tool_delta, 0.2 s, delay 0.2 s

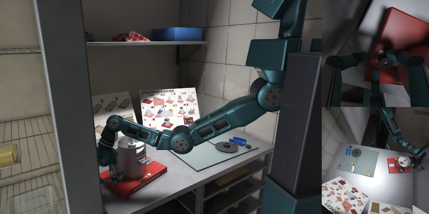R -212 546 775, 10 99 8, 80 -13 58, 43, tips 0 -28 153, 29 17 154, -24 14 153. Base. Camera 601, 0 29 96, 100 1 0

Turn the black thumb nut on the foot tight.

R523516503499498501496t500501500i495497498m499501500 B500500499
